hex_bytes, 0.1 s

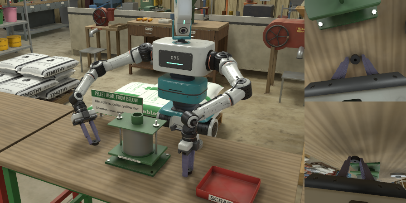R -308 835 1558, 43 70 -57, 80 0 60, 34. L 157 865 1320, 0 100 1, 49 -1 87, 52. Base. Camera 879, 0 37 93, 100 1 0

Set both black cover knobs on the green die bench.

8257F9825800800800FCF800800800800800800978800800800
